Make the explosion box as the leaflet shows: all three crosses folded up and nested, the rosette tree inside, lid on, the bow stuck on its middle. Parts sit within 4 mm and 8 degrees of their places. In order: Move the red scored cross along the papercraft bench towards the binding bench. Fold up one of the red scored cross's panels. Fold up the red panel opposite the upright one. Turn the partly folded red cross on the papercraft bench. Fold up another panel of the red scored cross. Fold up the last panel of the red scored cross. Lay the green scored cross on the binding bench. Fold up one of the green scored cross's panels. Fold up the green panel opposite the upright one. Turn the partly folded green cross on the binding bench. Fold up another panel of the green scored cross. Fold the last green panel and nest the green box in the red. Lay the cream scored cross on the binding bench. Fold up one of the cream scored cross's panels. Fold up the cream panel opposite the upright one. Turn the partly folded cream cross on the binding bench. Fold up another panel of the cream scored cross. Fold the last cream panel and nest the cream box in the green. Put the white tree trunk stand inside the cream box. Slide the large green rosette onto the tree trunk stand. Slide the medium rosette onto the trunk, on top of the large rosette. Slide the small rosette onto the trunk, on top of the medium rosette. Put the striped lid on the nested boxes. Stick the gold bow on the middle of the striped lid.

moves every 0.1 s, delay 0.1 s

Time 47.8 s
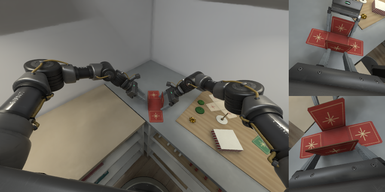C547 R534652375433574497496500600109e592572317 L503634374567574503505500400041e413562332

R536495501 L500494500
R540501501
R534503501
R521502500
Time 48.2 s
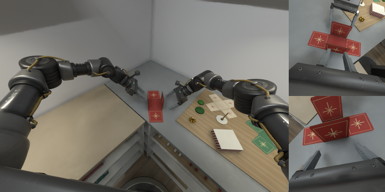C547 R548651375433574497496500600109e599570315 L503631374567574503505500400041e412559332

hold
hold
hold
hold
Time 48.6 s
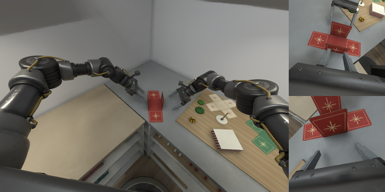C547 R551651375433574497496500600109e600570315 L503631374567574503505500400041e412559332

R500500500
L500500499
L500499498
hold
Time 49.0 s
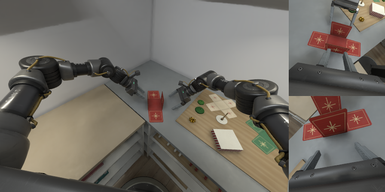C547 R551651375433574497496500600109e600570315 L503631374567574503505500400041e412559332

hold
hold
L501499499500491503500
L503499497499481506500
L504498495498470509500
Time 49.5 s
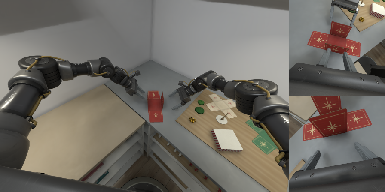C547 R551651375433574497496500600109e600570315 L503631374566575505508500400041e411559331

L505497493497464511497
L505496493495460512500
L506496493494459511500
L506497494492459510500e551481511
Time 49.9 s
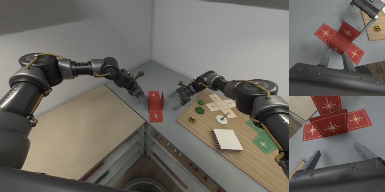C547 R551651375433574497496500600109e600570315 L505630372548583527550499413038e415556333

L506498493491459509500e558482509
L505498494490459508500e561484506
L505500492489459507500e560477501
L505503493488458506500e560474497
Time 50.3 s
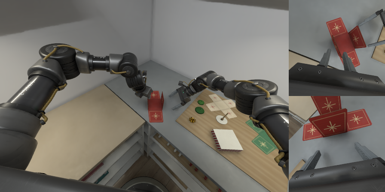C547 R551651375433574497496500600109e600570315 L507629369521591536587499452038e434550337

L505507493488460504500e556476494
L504516495491472502500e537495496
L502522497495486501500e521507498
L500519499e509512500
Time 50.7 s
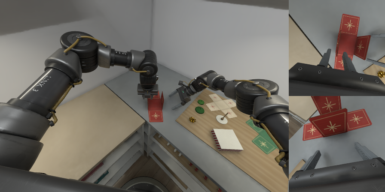C547 R551651375433574497496500600109e599570315 L509631367501596527600500499038e454542336

L500509500500499500462
hold
hold
L500500499
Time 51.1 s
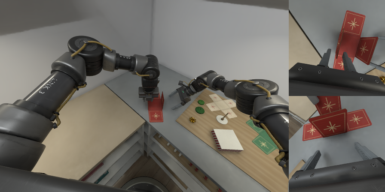C547 R551651375433574497496500600109e600570315 L510636367499597526600500503037e456545335

hold
hold
L499500501500502500500
R500500499 L499500504500510500500
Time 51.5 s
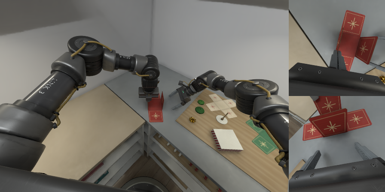C547 R551651375433574497496500600109e600570315 L510636367499597526600500503001e456545336

R501500497 L497500508500521500500
R502500496500501500500 L496500512500532500500
R502499495 L496500515500539500500
R502499494500502500500 L499500518500545500500
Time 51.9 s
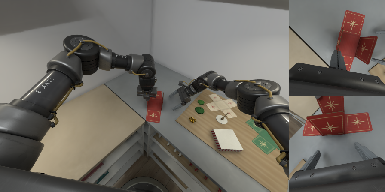C547 R551651374433574497496500600109e601570314 L509636369505597525598500480000e452544336

R502500494 L502500520500548500500
R503501494500502500500 L507500520500550500500
R502500495 L510500519500550500500
R502500494500502500500 L514500516500548499500e520498498
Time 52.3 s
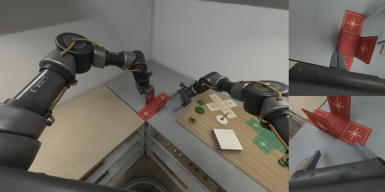C547 R552651372433575499498500600109e606570313 L509636377518597518568500427000e447543336

R503500494 L515500514500545499500e530498496
R502500495500501500500 L515500510500538500500e531505496
R502500496500501500500 L513501507500531500500e530511495
L508501503500518500500e518510497
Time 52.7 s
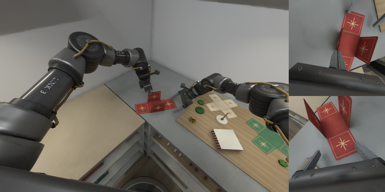C547 R553651370433575500500500600109e610570311 L514635382525597504515500401000e457543335

L503501502500508500500
L500501500
hold
hold
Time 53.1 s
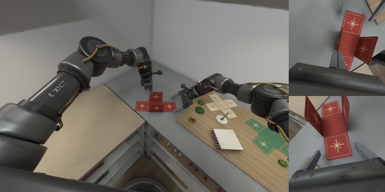C547 R553651370433575501501500600109e612570310 L517636383526597499499500400000e462546335

hold
hold
hold
R500500501
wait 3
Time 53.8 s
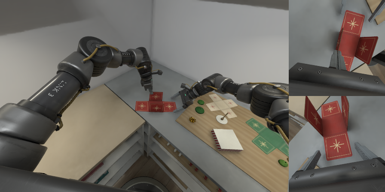C547 R553651370433575501501500600109e611570311 L517636383526597499499500400000e462546335

R501506500
R501512500
R501514500
R500510500
R500505501
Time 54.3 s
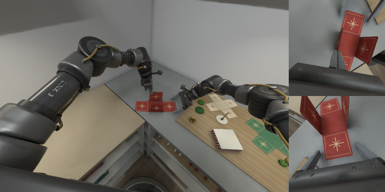C547 R553654370433575500501500600109e610572311 L516636383526597499499500400000e462546335

R500504500499500500469
hold
hold
hold
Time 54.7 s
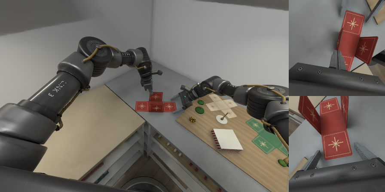C547 R554654371433574501501500600100e609572311 L516636383526597500499500400000e462546335

hold
hold
hold
R499499499
R498493499
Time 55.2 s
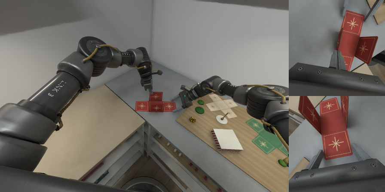C547 R554654371433574501501500600089e610572311 L516636383526597500499500400000e462546335

R496484499
R493476499
R486471500
R480470500
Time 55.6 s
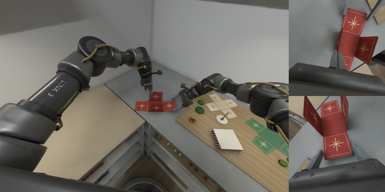C547 R553650370434575501502501600089e611569311 L516636383526597499499500400000e461546335

R471471501
R469477501
R486493500
R509509499500500501519 L502501500500500499500
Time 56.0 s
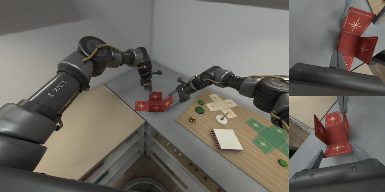C547 R545639371434575501502500600089e611563312 L516636383525597500499500400000e462546335

R518515499
hold
hold
R501501500
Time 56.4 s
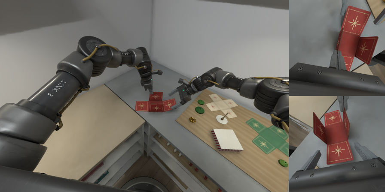C547 R547642370433574501502500600108e611564311 L516636383526597500499500400000e461545335

R509510500
R519520499
R526527499
R526527499
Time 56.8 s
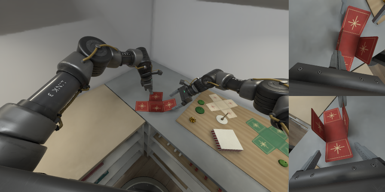C547 R551645370433575501501500600108e612566311 L517636383526597500499500400000e462546335

R520521499
R513513500
R507506500
hold
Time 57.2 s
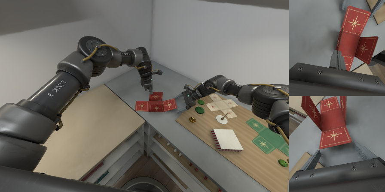C547 R559653370433574501501500600108e612571310 L516636383526597500499500400000e461546335

hold
R500500500500500500460
R499500500500500500460
R500500500500500500460
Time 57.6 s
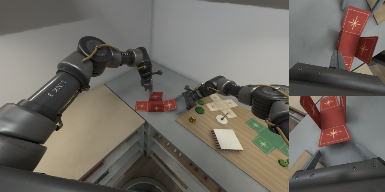C547 R560654370433574501501500600108e612571310 L516636383526597500499500400000e461546335

R499500500500500500460
R500500500500500500465
hold
hold
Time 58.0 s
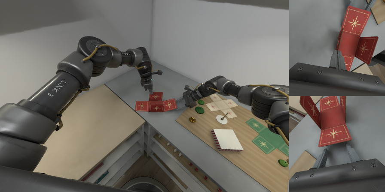C547 R559654370433574501501500600053e612571310 L516636383526597500499500400000e461546335

hold
R499498501
R493485501
R484471501
R475465500
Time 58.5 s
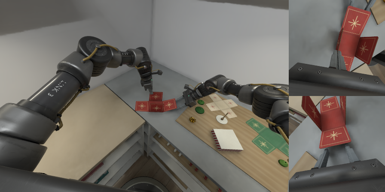C547 R558651370433574501502500600052e612570310 L516636383526597500499500400000e461546335

R469470500
R463481501e489496506
R460491502
R460504501
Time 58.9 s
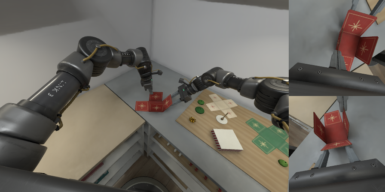C547 R546641370433575501502500600052e612564311 L516636383526597500499500400000e461546335

R464512501
R470519501
R476520501
R482519501
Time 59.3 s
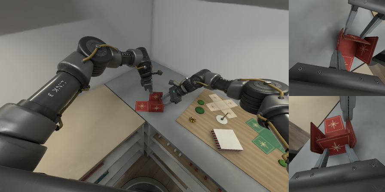C547 R533646370433574500501501600052e604569314 L516636383526597500499500400000e461546335

R487518500
R492517500
R496516500
R498511500
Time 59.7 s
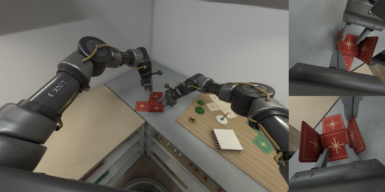C547 R528652370433574501501500600052e598573315 L516636383526597500499500400000e462546335

hold
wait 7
R500503500
R505494500
R512485499
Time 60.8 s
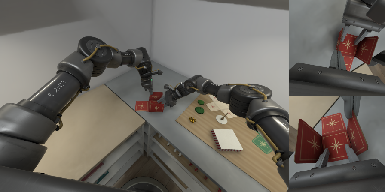C547 R528653371433574501501500600052e597575315 L516636383526597500499500400000e461546335

R523481500
R530485499
R531494499
R525500499 L500501500500500500530
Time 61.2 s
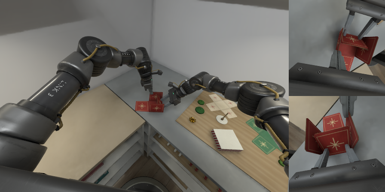C547 R535648370433574501502500600052e604570314 L516636383526597500499500400000e461546335

R514503499
R506501500
hold
hold
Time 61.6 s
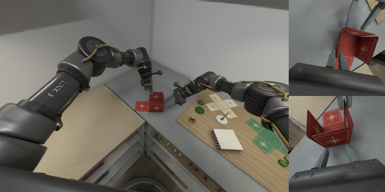C547 R542648370433574501502500600052e607570312 L516636383526597500499500400019e461546335

hold
R500498499500500499492 L499498499500500500508
R502485495500500495500 L494489495500500497500
R503470490500500491485 L488481489500500493518
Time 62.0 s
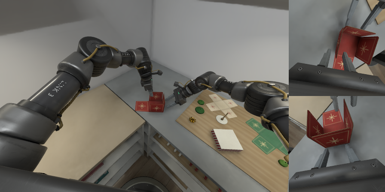C547 R542648370433575501502500600052e607569312 L516636383526597500499500400039e461546335

R502460487500500487500 L480486482500500488500
R498462485499499486500 L475500476499500485522
R491472485499499485500 L472514476499500483500
R486482486499500484500 L472522480499500482524
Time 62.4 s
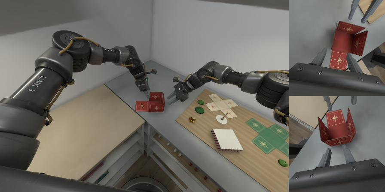C547 R543635366445583501502500600037e611557313 L510632377538593500499501400071e441543337

R481491486499500484500 L474530488499500483500
R480494486499500484500 L475535493499500484520
R480496486499500486500 L478535497499500485500
R483496488500500488500 L481531500500500487500
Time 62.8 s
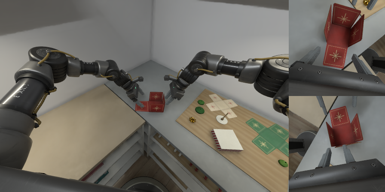C547 R537630360463593500501500600037e602548315 L501642371557582499499500400108e418555334

R490498493500500492500 L489519500500500492500
R496499497
hold
hold
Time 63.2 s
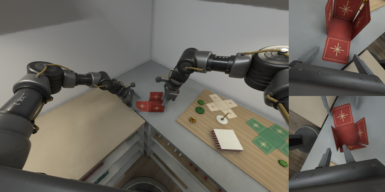C547 R532629357475597501502500600037e595544317 L496651371567574499499500400109e412565331

hold
R499510501 L499505500
R499519501499499500485 L499510500
R500522502 L500512499
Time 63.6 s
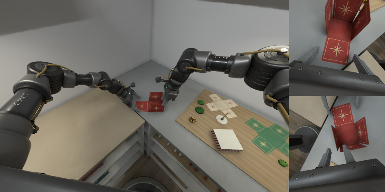C547 R532630357474597501502500600037e594544318 L495651371567574500499500400109e411565331

R501515503 L501509500
R500508501
R500503500
hold
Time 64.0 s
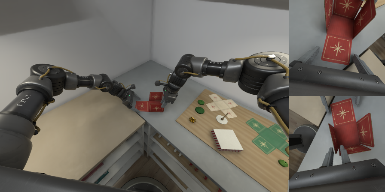C547 R532637358475597499501501600022e592549318 L495654371567574500499500400108e412567331

hold
R500500500500500500478 L500502500500500500470
R500499500
hold
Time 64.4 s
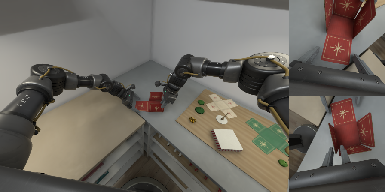C547 R532637358474597499501501600022e593549318 L495654371567574500499500400107e412567331

hold
hold
hold
hold
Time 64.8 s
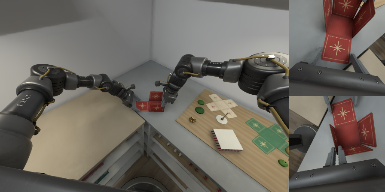C547 R532637358475597499501501600003e593549318 L495654371567574500499500400090e412567331

hold
hold
R500501500 L500497500
L501491500
L503482501
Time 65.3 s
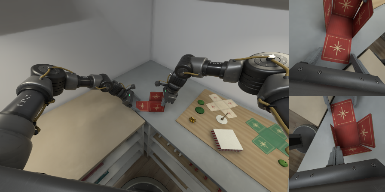C547 R532637358474597500500500600000e593549318 L495654371567574499498500400090e412567331

L506476501
L512471500
L519470500
L528472500
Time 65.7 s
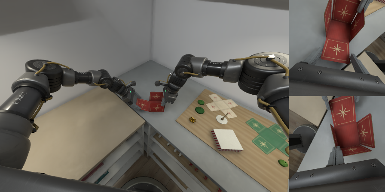C547 R532637358475597500501501600000e593549318 L497646371567575499499500400090e411562331

L530477500
L511493500
L488509500500499499518
R499501500 L480514500
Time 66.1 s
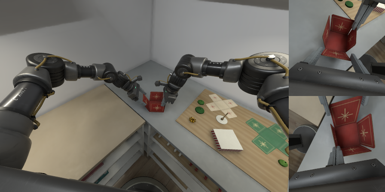C547 R532637358475597500501501600000e592549318 L506638371566575499499500400089e415558333

hold
hold
L501500500500500501500
hold
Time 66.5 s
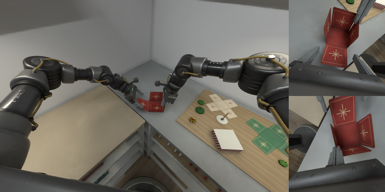C547 R532637358475597499501501600000e593549318 L501641371567574500500500400108e413560332

L498501501
L490510501
L481520501
L475528500e490513496
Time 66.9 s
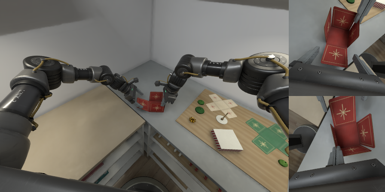C547 R532637358474597499501501600000e593549318 L500642371567575500499500400108e412560332

L476527501
L480521500
L486513501
L493506500
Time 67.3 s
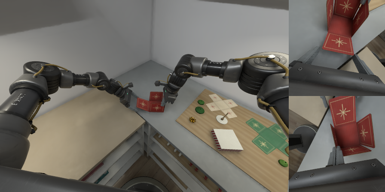C547 R532637358475597499501501600000e593549318 L491652371567575500500500400108e409565330

hold
L500500500
L500500500500500500460
L500500500500500500460
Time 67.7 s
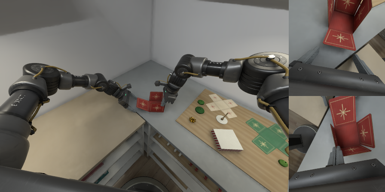C547 R532637358474597499501501600000e592549318 L489653371567575500500500400108e408566330

L500500500500500500460
L500500500500500500460
L500500500500500500470
hold
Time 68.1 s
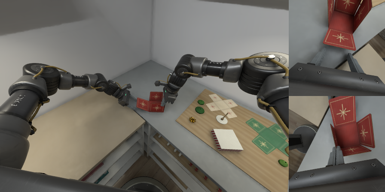C547 R532637358474597499501501600000e592549318 L489653371567574500500500400068e408566330

hold
hold
L502498500
L508485500
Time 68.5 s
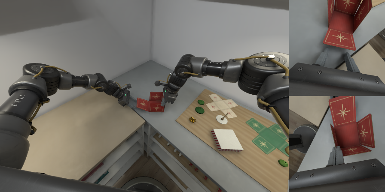C547 R532637358474597499501501600000e592549318 L489653371567574500500500400052e408566330

L516471500
L525465499
L531470499
L537481499
